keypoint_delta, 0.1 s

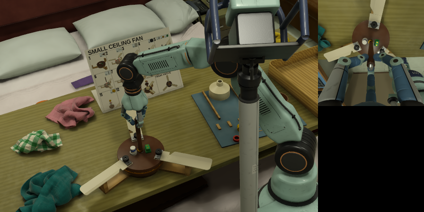R -141 1062 1148, 0 100 0, 99 0 -13, 13, tips 0 -15 146, 13 7 145, -12 7 146. Base. Camera 1290, -4 65 76, 100 6 0

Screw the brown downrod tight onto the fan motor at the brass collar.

R499502500514499499488499501t500508496i490494494m510493494 B500500500
